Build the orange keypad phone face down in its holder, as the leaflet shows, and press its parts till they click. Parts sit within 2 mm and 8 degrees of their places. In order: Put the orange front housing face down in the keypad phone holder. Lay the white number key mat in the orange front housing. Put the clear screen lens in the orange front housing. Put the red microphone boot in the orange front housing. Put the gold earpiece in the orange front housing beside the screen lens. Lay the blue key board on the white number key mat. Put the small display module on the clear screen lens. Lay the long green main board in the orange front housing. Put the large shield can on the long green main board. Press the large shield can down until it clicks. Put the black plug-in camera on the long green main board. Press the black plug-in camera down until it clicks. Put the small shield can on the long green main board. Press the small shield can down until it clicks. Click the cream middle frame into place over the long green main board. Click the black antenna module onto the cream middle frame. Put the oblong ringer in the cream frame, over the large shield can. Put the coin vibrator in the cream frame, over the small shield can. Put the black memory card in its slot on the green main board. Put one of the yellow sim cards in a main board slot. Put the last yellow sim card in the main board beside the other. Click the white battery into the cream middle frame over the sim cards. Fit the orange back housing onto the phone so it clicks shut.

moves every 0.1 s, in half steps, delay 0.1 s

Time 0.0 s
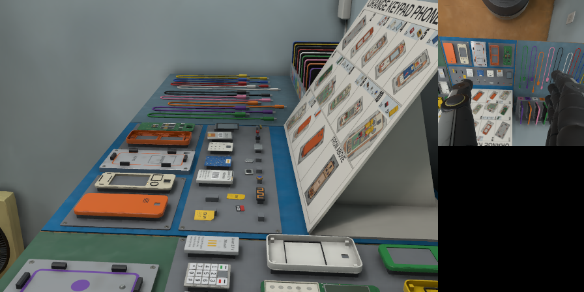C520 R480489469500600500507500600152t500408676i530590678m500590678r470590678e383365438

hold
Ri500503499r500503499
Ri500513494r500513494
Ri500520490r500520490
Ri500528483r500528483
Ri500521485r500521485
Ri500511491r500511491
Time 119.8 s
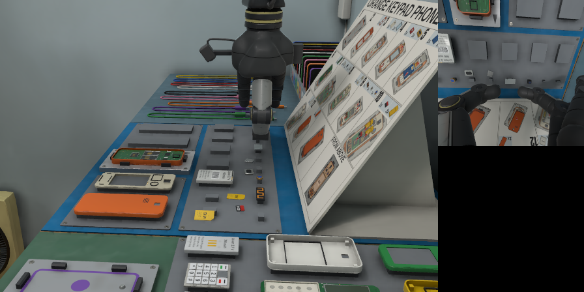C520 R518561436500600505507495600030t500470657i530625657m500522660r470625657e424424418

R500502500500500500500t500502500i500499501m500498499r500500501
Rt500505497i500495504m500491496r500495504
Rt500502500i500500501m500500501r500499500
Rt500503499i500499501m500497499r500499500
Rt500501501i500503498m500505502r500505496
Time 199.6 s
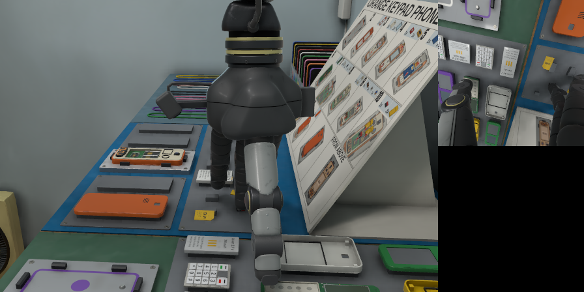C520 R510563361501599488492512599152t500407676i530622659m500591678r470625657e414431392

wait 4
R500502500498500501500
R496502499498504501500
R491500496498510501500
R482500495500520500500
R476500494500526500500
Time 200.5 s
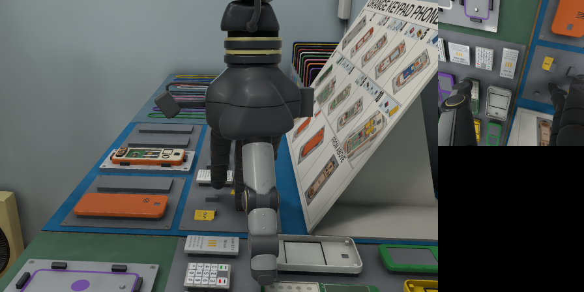C520 R509563360501599488495512599152t500407676i530622659m500591678r470625657e414430393

R472502495500530500500m500499500
R474500497498530501500
R479500498498524501500
R487500497498514501500
R494502500500508500500
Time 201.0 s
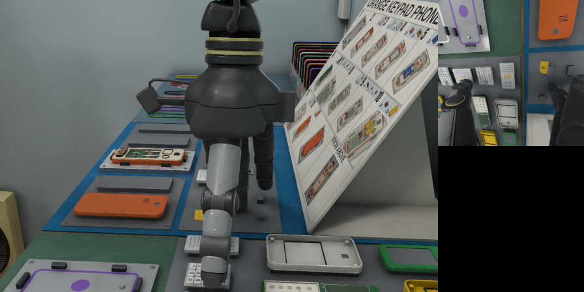C520 R502563359498599488519512597152t500407676i530622659m500591678r470625657e413426394

R498500501
hold
hold
R500498500
R500494500
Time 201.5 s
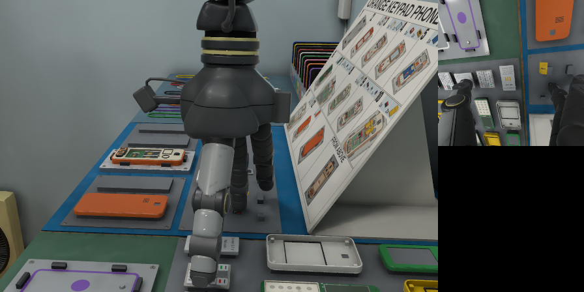C520 R502563359497599488522512597152t500407676i530622659m500591678r470625657e413426394

R500486500
R500482500
R500478500
R500478500
R500478500501498502500
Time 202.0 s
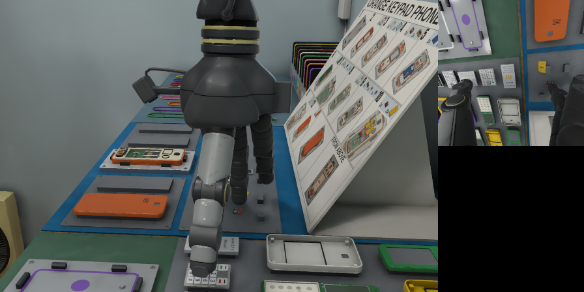C520 R502559359497599488522512597152t500407676i530622659m500590678r470625657e413423394

R498480501
R500486500
R500490500
hold
hold
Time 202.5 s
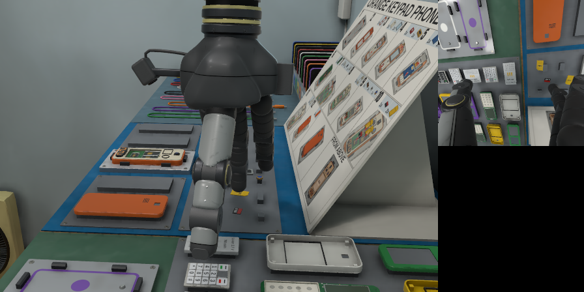C520 R502555359497599488521512597152t500407676i530622659m500590678r470625657e412421395

hold
R503502518t500503500i500503498m500496500
R508502537502498499500t500507500m500493500
R512502551504498499500t500510500m500490500
R510502551504498499500t500510500m500490500
R510502551504498499500t500509499m500490500
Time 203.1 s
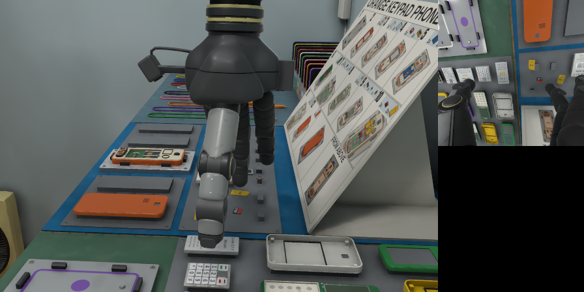C520 R503555365497599489520511597145t500414677i530624657m500583678r470625657e413420397

R510502551504498499500t500508500m500490500
R509502549506498498500t500507500m500490500
R509502549t500507500m500489500
R510502551504498499500t500507499m500489500
R510502553504498499500t500507499m500489500
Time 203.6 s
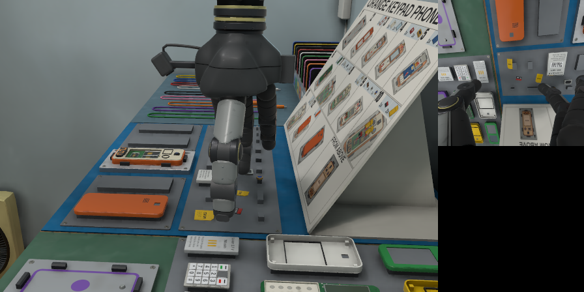C520 R505556378498600493519507598117t500426677i530625657m500566678r470625657e414419400

R509504549506498498500t500507500m500489500
R511502549506498498500t500508500m500488500
R510502551504498499500t500509500m500488497
R510502551504498499500t500510500m500488492
R509504549504498499500t500510500m500489487
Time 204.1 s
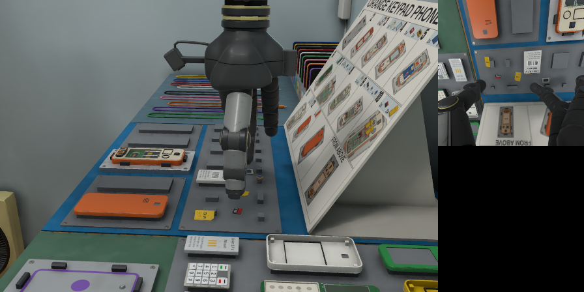C520 R508557391499600496517504598088t500437676i530625657m500549678r470625657e416418405

R509504549504498499500t500509500m500490485
R510504551504498499500t500509500m500491490
R510502553506498498500t500509495m500491495
R509504549506498500500t500510490m500490499
R510510545504498501500t500511485m500489499
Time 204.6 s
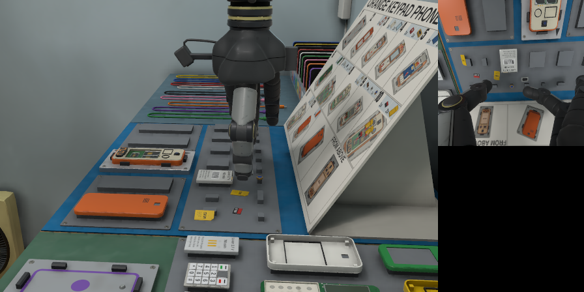C520 R511558406501600501516499599055t500452674i530625657m500530660r470625657e418418409

R507518533502498499500t500510486m500495500
R503524520t500510491m500495500
R502520506t500508496
R501514502502500499500t500507499m500497500
R500508500t500506500
